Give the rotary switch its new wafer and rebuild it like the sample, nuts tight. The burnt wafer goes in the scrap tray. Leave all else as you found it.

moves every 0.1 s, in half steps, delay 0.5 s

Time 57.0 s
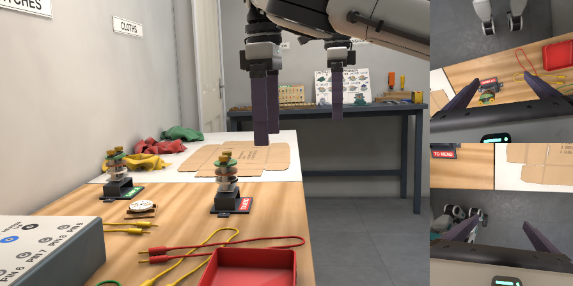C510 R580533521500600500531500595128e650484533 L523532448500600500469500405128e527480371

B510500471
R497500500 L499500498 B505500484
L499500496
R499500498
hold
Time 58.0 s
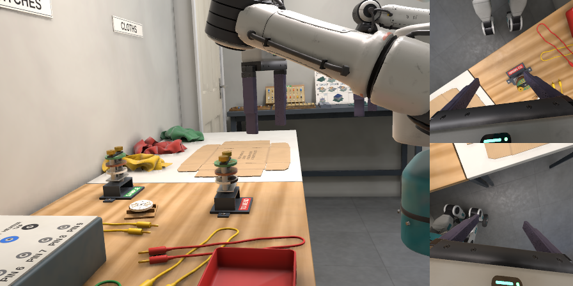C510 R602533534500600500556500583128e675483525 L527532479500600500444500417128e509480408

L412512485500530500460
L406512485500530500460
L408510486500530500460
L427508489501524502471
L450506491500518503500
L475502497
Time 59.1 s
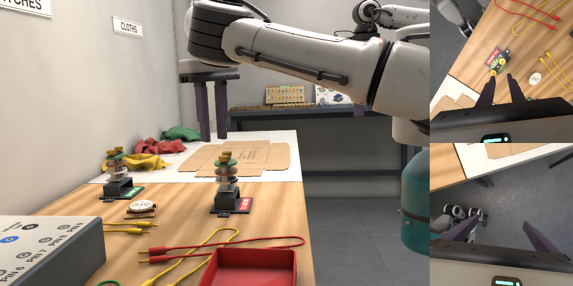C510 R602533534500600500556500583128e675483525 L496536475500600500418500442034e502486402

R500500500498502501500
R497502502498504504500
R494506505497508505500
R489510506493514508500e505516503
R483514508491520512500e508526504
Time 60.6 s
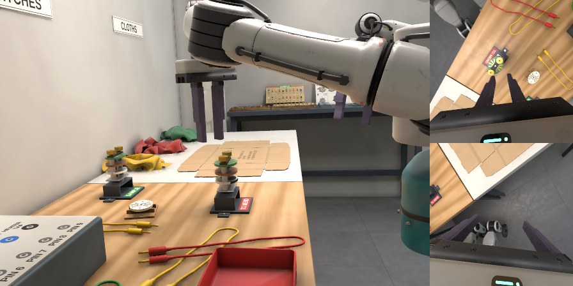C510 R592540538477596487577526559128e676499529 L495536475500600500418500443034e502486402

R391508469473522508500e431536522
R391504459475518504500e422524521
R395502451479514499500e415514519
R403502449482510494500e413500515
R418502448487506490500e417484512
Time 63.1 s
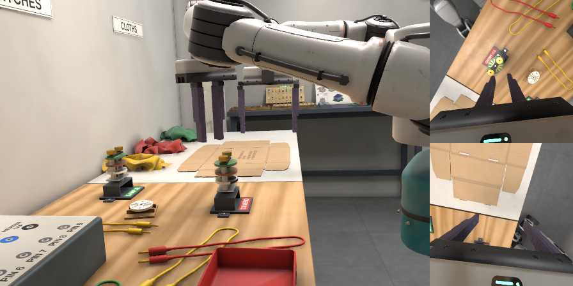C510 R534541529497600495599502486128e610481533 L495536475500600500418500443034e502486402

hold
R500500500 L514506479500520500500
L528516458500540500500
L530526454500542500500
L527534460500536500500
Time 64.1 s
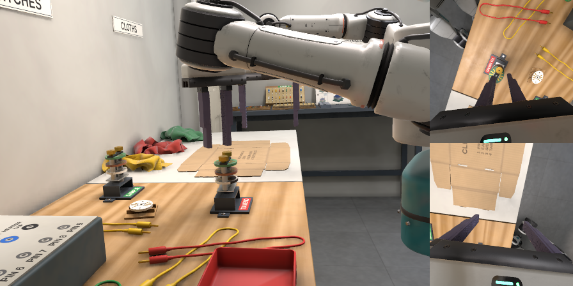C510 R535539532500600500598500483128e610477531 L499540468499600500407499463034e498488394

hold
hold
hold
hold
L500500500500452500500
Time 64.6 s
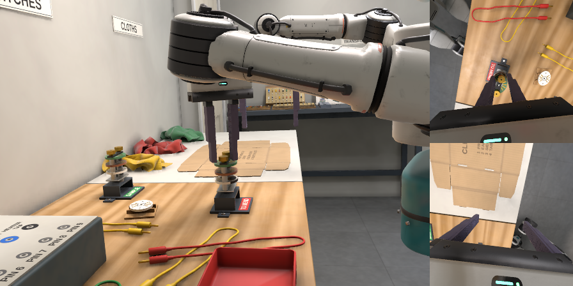C510 R535539532500600500598500483128e610477531 L501546465500600500404500473033e495491391

L500500500500404500500e503486498
L500500500500390500500
L500500500500388500500
L500500500500388500500
L500500500500388500500
L500500500500388500500e505482496
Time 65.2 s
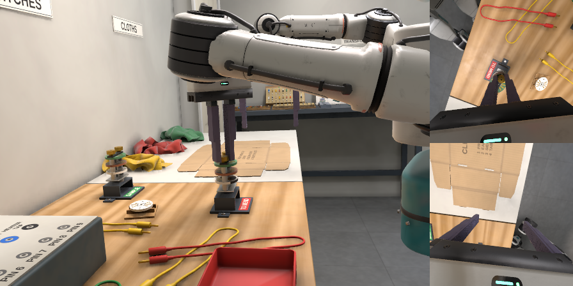C510 R535539532500600500598500483128e610477531 L501546465500600500414500449019e496491391

L500500500500388500500
L500500500500388500500
L500500500500388500500
L500500500500388500500
L500500500500388500500
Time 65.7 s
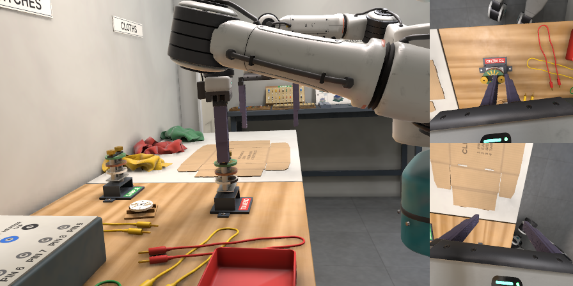C510 R535539532500600500598500483128e610477531 L501546465500600500503500400019e496488390

L500500500500388500500e507480499
L500500500500388500500
L500500500500388500500
L500500500500388500500
L500500500500388500500
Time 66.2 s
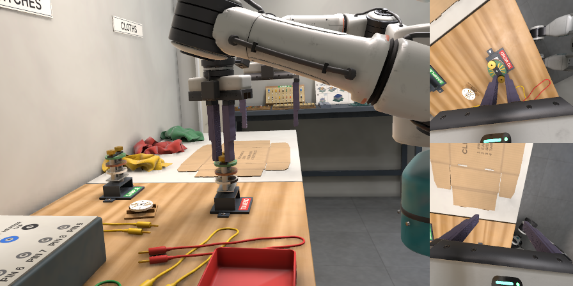C510 R535539532500600500598500483128e610477531 L501546465500600500589500455019e497484390

L500500500500390500500e512474503
L500500500500390500500
L500500500500388500500
L500500500500388500500
L500500500500388500500
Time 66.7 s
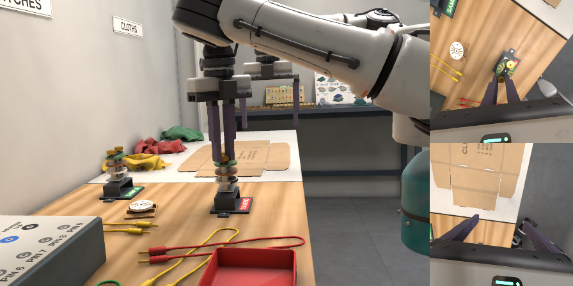C510 R535539532500600500598500483128e610477531 L501546465500600500582500557019e499479389

L500500500500388500500
L500500500500388500500
L500500500500388500500
L500500500500392500500e519474505
L500500500500414500500
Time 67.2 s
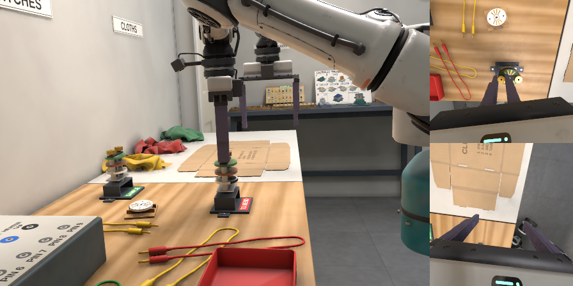C510 R535539532500600500598500483128e610477531 L501546465500600500490500600019e502473390

L500500500500438500500
L500500500500448500500
L502500499500450500510e530470509
L500500500500464500508e542458515
L500498500500484500500
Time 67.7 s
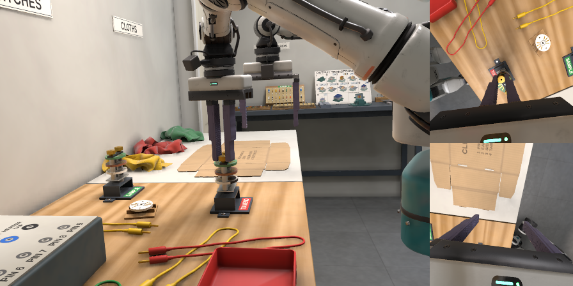C510 R535539532500600500598500483128e610477531 L501546465500600500409500542019e507467390

hold
hold
L500500500
hold
L500500500500532500500
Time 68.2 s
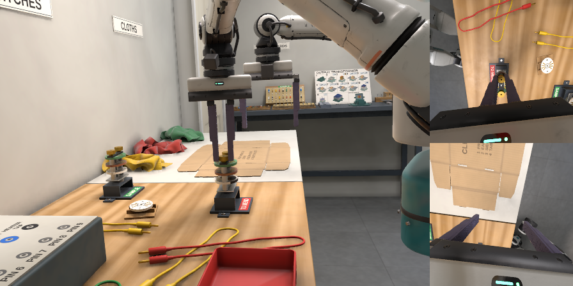C510 R535538532500600500598500483128e610477531 L501546465500600500400500501019e513460393

L500500500500580500500
L500500500500608500500
L500500500500614500500
L500500500500616500500
L500500500500618500500
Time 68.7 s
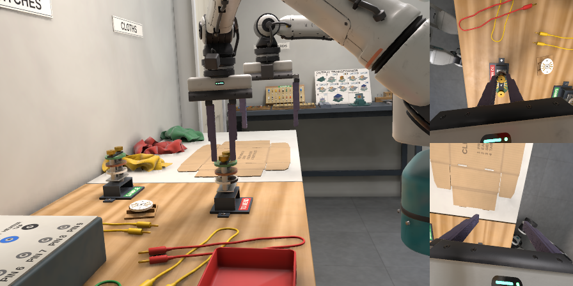C510 R535539532500600500598500483128e610477531 L501546465500600500400500504027e514459393

L500500500500618500500e485522497
L500500500500616500500
L500500500500616500500
L499500498500616500500
L500502500500616500500
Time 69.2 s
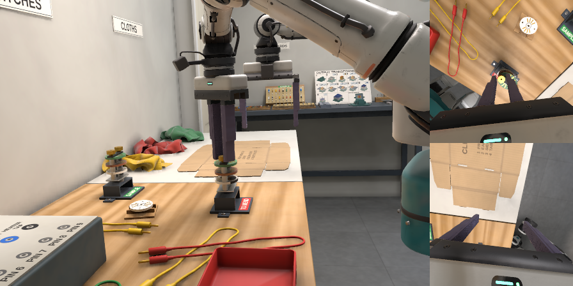C510 R535539532500600500598500483128e610477531 L502546465500600500452500588027e507466391

L500502500500618500500e490518500
L500500500500618500500
L500500500500616500500
L500500500500616500500
L500500500500616500500
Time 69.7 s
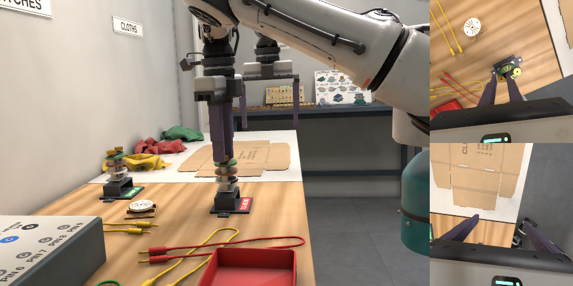C510 R535539532500600500598500483128e610477531 L501546465500600500558500582027e503473390

L500500500500616500500e493514501
L500500500500618500500
L500500500500618500500
L500502500500616500500
L500500500500616500500
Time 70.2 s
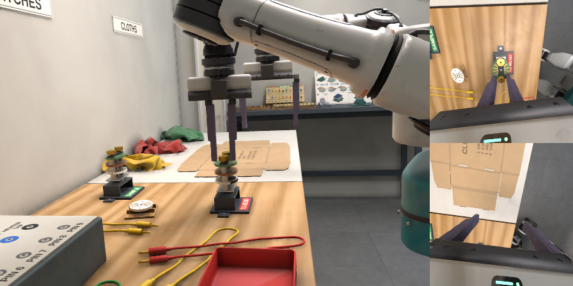C510 R535539532500600500598500483128e610477531 L501546465500600500596500473027e499480390

L500500500500616500500e497510502
L500500500500616500500
L500500500500618500500
L500500500498618501500
L500500500498616501473
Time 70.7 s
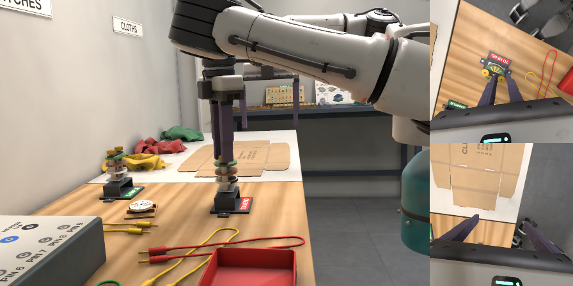C510 R535539532500600500598500483128e610477531 L501546465500600500528500404027e497483390

L500500500500586500500
L500500500500538500500
hold
hold
hold
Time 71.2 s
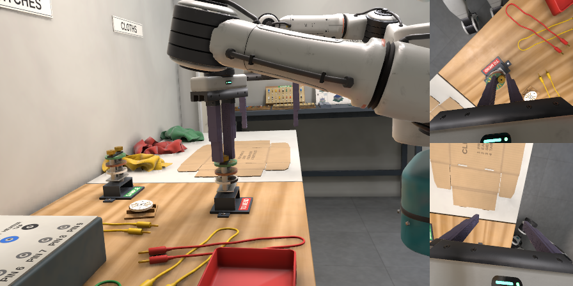C510 R535539532500600500598500483128e610477531 L501546465500600500426500433027e496487390

hold
hold
L500500500500450500500e503488498
L500500500500400500500
L500500500500384500500
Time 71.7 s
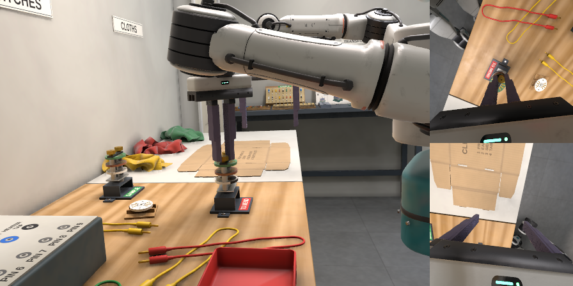C510 R535539532500600500598500483128e610477531 L501546465500600500410500456019e496489390

L500500500500384500500
L500500500500384500500
L500500500500384500500e506482498
L500500500500382500500
L500500500500382500500
L500500500500384500500
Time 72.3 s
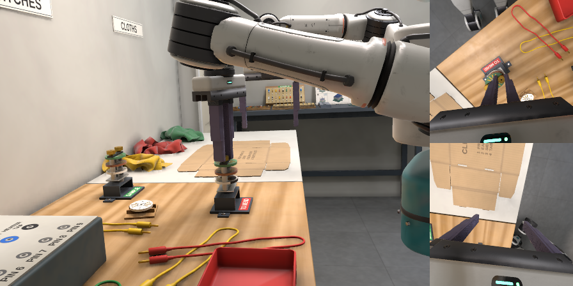C510 R535539532500600500598500483128e610477531 L501546465500600500450500413018e497486390

L500500500500384500500e509478498
L500500500500382500500
L500500500500382500500
L500500500500384500500
L500500500500384500500
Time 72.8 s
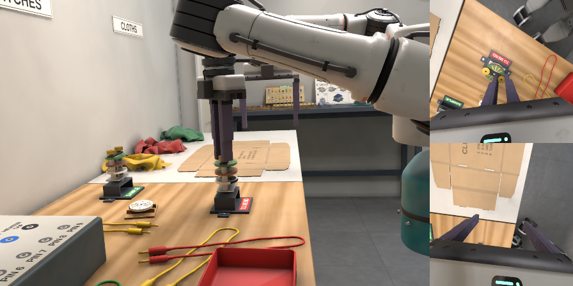C510 R535539532500600500598500483128e610477531 L501546465500600500565500424018e498482390

L500500500500382500500e513476500
L500500500500382500500
L500500500500384500500
L500500500500384500500
L500500500500384500500
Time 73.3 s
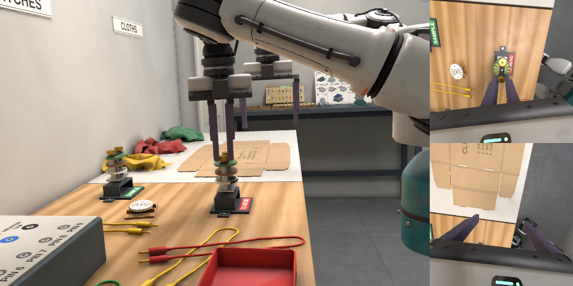C510 R535539532500600500598500483128e610477531 L501545465500600500599500515018e500477390

L500500500500384500500e519472505
L500500500500382500500
L500500500498382501500
L500500500498384501500
L500500500500384500500
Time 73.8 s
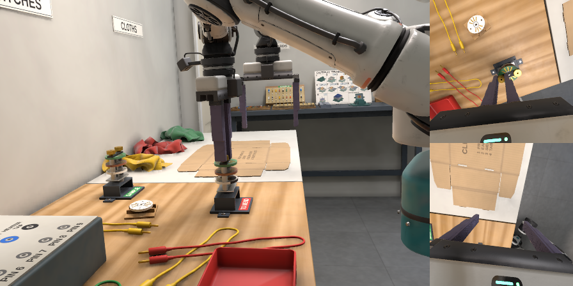C510 R535539532500600500598500483128e610477531 L501545465500600500519500598018e504470390

L500500500500384500500
L500500500500392500510e527472512
L500500500500432500509
L500500500500476500500
hold
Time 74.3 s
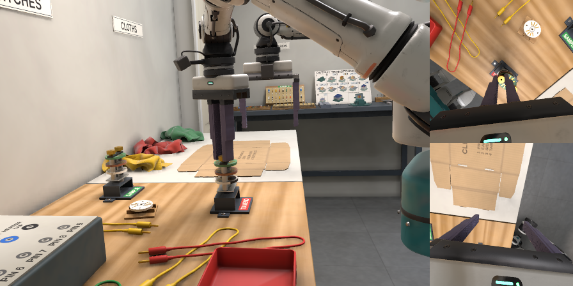C510 R535539532500600500598500483128e610477531 L501545465500600500420500560018e510463391

hold
hold
L500500500500510500500
L500500500500550500500
L500500500500594500500
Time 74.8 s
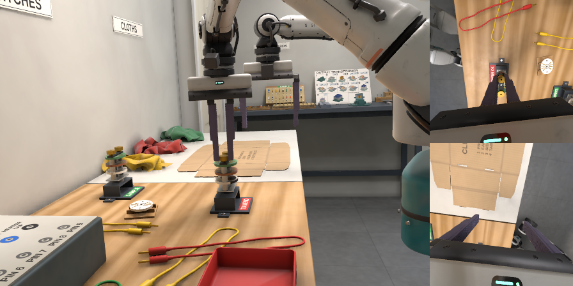C510 R535539532500600500598500483128e610477531 L501545465500600500400500500024e514459393

L500500500500612500500
L498500501500616500500
L500500500500618500500
L500502500500616500500
L500502500500616500500
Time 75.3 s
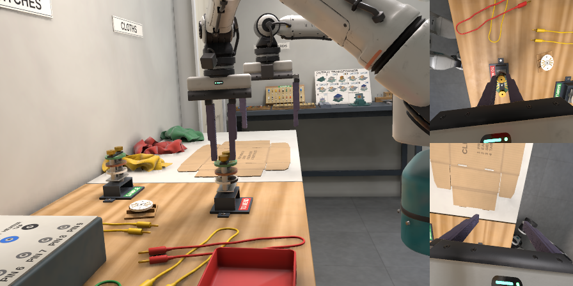C510 R535539532500600500598500483128e610477531 L502545465500600500401500517027e512460392

L500500500500618500500e488520497
L500500500500618500500
L500500500500616500500
L500500500500616500500
L500500500500616500500
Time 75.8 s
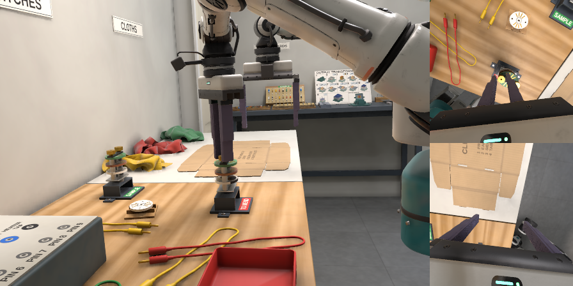C510 R535539532500600500598500483128e610477531 L501545465500600500470500596027e506468390

L500500500500616500500e490516497
L500500500500616500500
L500500500500618500500
L500502500500618500500
L500500500500616500500
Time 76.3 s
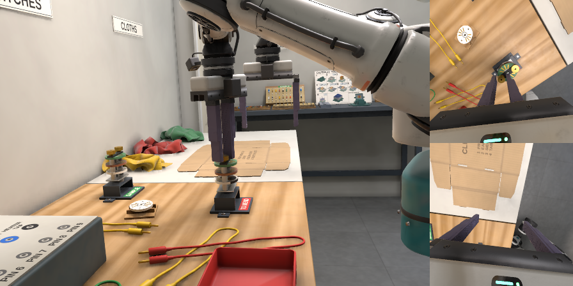C510 R535539532500600500598500483128e610477531 L501545465500600500573500568027e502474390

L500500500500616500500e494514499
L500500500500616500500
L500500500499616498500
L500500500499618498500
L500502500500618500500
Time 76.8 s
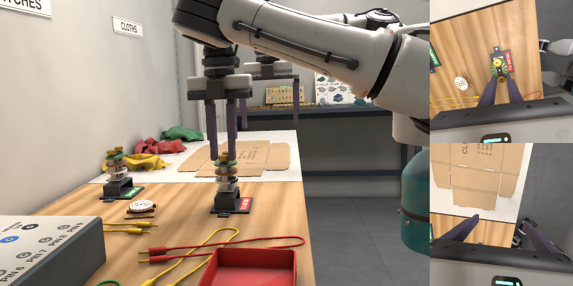C510 R535539532500600500598500483128e610477531 L501545465500600500593500464027e499480390

L502500499500616500500e497508500
L500500500500616500500
L500500500500618500500
L500500500500608500473
L500500500500566500500
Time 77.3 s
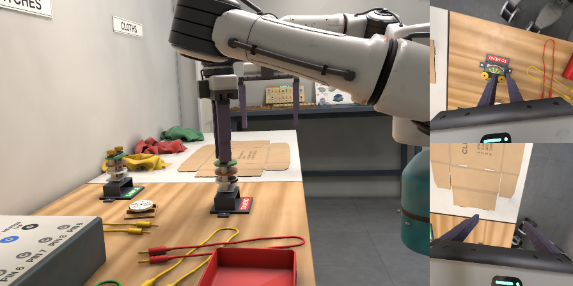C510 R535539532500600500598500483128e610477531 L501545465500600500508500400027e497485390

L500500500500524500500
hold
hold
hold
hold
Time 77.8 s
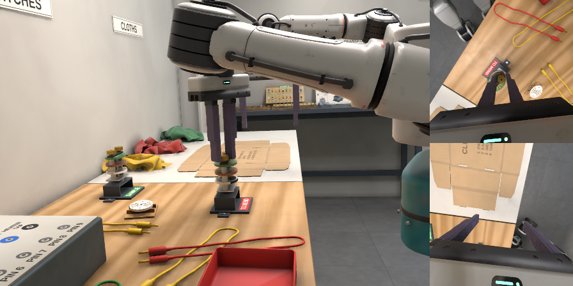C510 R535539532500600500598500483128e610477531 L501545465500600500415500447027e496489390

hold
L500500500500450500500
L500500500500400500500e504484499
L500500500500384500500
L500500500500384500500
L500500500500384500500
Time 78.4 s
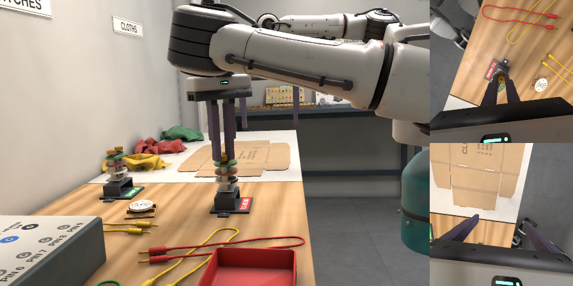C510 R535539532500600500598500483128e610477531 L501545465500600500410500456019e496489390

L500500500500382500500
L500500500500382500500e507480502
L500500500500384500500
L500500500500384500500
L500500500500382500500
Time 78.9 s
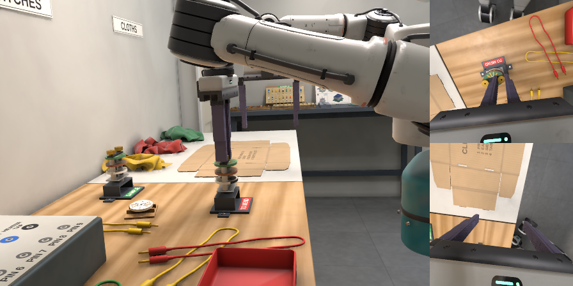C510 R535539532500600500598500483128e610477531 L501545465500600500492500400019e497485390

L500500500500382500500e510478503
L500500500499384498500
L500500500499384498500
L500500500500382500500
L500500500500382500500
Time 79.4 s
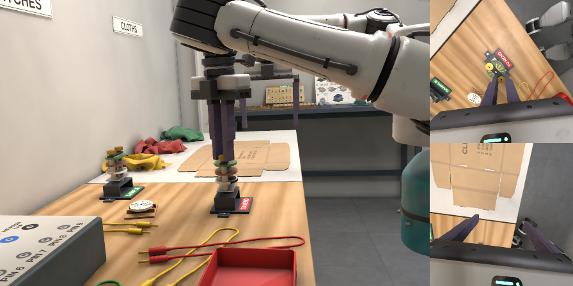C510 R535539532500600500598500483128e610477531 L501545465500600500580500441019e498482389

L500500500500384500500e514474502
L500500500500384500500
L500500500500382500500
L500500500500382500500
L500500500500384500500
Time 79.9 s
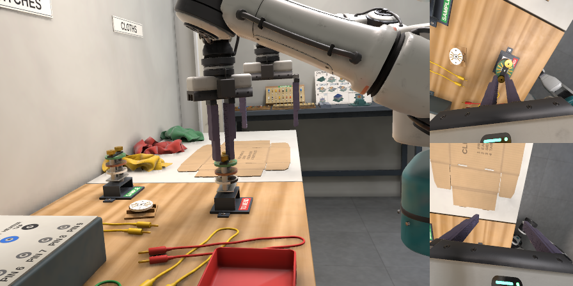C510 R535539532500600500598500483128e610477531 L501545465500600500588500547019e500477390

L500500500500384500500e519474505
L500500500500384500500
L500500500500384500500
L500500500500384500500
L500500500500382500500
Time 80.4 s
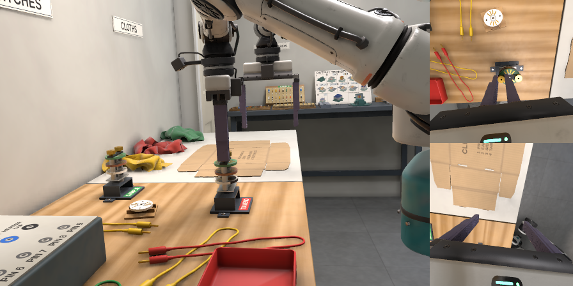C510 R535539532500600500598500483128e610477531 L501545465500600500485500599019e505469390

L500500500500390500510e530470512
L500500500500434500508
L500500500500478500500
hold
hold
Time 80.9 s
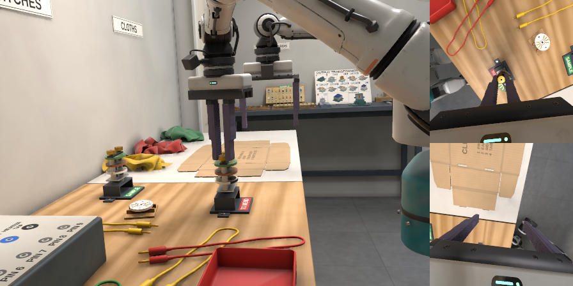C510 R535539532500600500598500483128e610477531 L501545465500600500409500541019e510463391

hold
L500500500500508500500
L500500500500550500500
L500500500500594500500
L500500500500612500500
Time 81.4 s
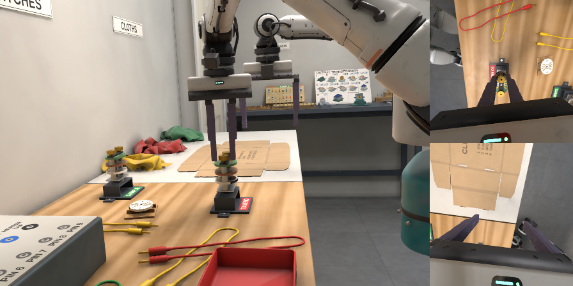C510 R535539532500600500598500483128e610477531 L501545465500600500400500500027e514459392

L498500501500616500500
L500500500500618500500
L500500500500618500500
L500500500500616500500e485520497
L500502500500616500500
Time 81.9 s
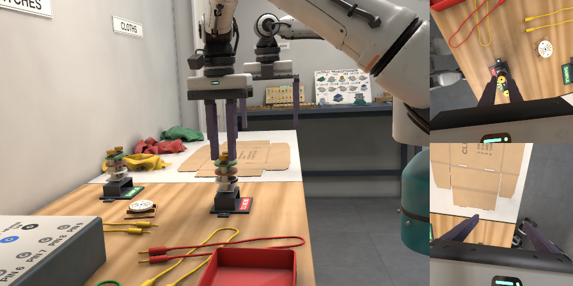C510 R535539532500600500598500483128e610477531 L501545465500600500412500547027e511462392

L500500500500616500500
L500500500500616500500
L500500500500618500500
L502500499500618500500
L500500500502616499500e492516496
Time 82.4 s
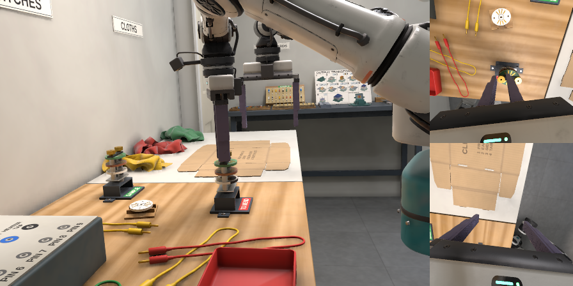C510 R535539532500600500598500483128e610477531 L501545465501600500504500600027e505469390

L500502500502616499500
L500500500500616500500
L500500500500618500500
L500500500500618500500
L500500500500616500500e496512501
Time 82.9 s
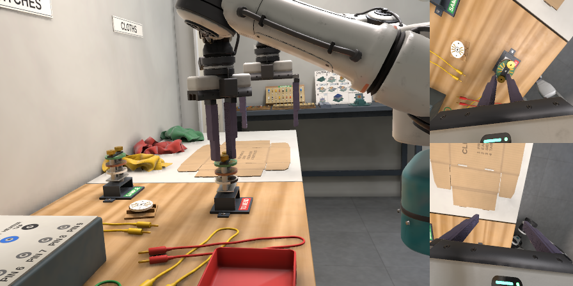C510 R535539532500600500598500483128e610477531 L501545465500600500592500540027e501476390

L501500502500616500500
L500500500500616500500
L500502500500616500500
L500500500500618500500
L500500500500618500500
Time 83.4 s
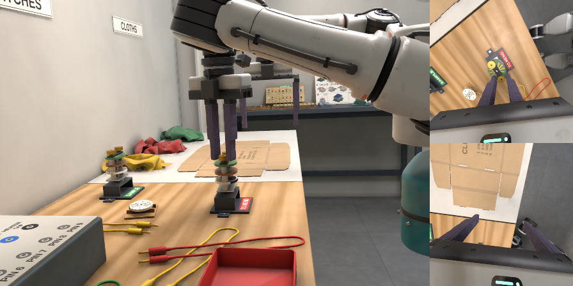C510 R535539532500600500598500483128e610477531 L501545465500600500576500435027e498481390

L500500500500616500500e497508500
L500500500500616500500
L500500500500608500473
L500502500500568500500
L500500500
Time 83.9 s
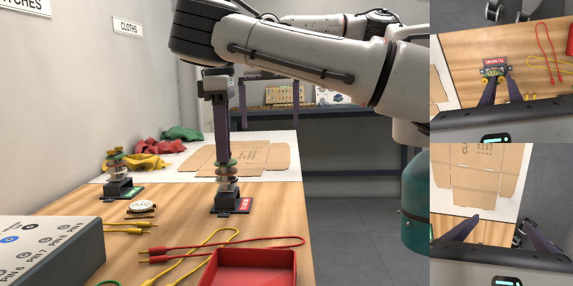C510 R535539532500600500598500483128e610477531 L501545465500600500474500403027e497486390

hold
hold
hold
hold
hold
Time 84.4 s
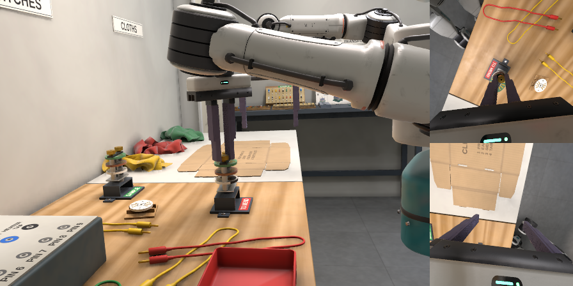C510 R535539532500600500598500483128e610477531 L501545465500600500410500456019e496489390

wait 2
L502498499500452500500
L502498499500402500500
L502498499500384500500e506480501
L503498500500382500500
L503498500500384500500
L503498500500384500500
L503498500499382498500
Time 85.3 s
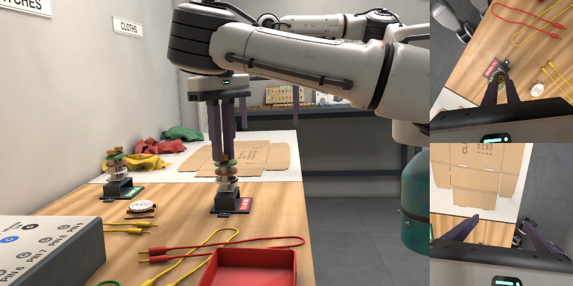C510 R535539532500600500598500483128e610477531 L501545465500600500425500434019e496488390

L503498500499382498500e507480499
L503498500500384500500
L503498500500384500500
L503498500500384500500
L503498500500384500500e510478500
